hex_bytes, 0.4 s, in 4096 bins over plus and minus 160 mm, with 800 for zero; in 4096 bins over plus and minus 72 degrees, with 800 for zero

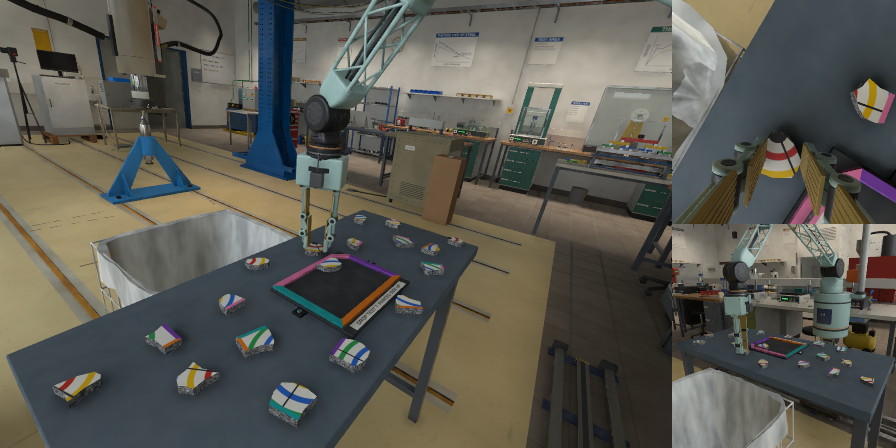R -18 373 786, 0 100 0, 98 0 -22, 44. Camera 1258, 4 37 93, 100 -9 0

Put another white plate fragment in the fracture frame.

8007FF7A5800800800CF1
